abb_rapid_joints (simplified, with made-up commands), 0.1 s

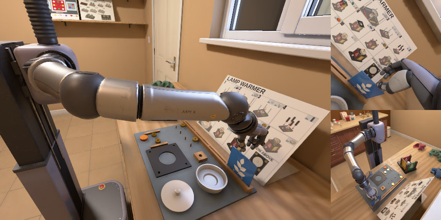R joints 102 69 68 61 -68 -38 -18, 597 -478 153, 15 0 -99, 99 1 15, 15, tips 12 25 104, 20 53 106, 5 53 105, -8 33 55. Torso joints 821. Base. Camera 232 -715 458, 33 82 -47, 93 -36 2
MoveAbsJ [101.6,69.4,68.0,60.6,-68.2,-37.9,-17.7], v10, fine, tool0;
g_MoveTo 15.4;
Set_thumb [12.1,25.1,104.5];
Set_index [20.3,53.3,105.6];
Set_middle [5.2,53.1,104.7];
Set_ring [-8.3,33.4,54.9];
Set_torso [820.9];
Set_base [0.0,0.0,0.0];

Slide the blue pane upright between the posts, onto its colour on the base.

MoveAbsJ [99.7,68.8,68.0,59.7,-66.6,-36.2,-19.0], v80, fine, tool0;
g_MoveTo 15.7;
Set_thumb [12.1,25.0,104.5];
Set_ring [-8.3,33.9,54.2];
Set_base [-0.1,0.1,0.0];
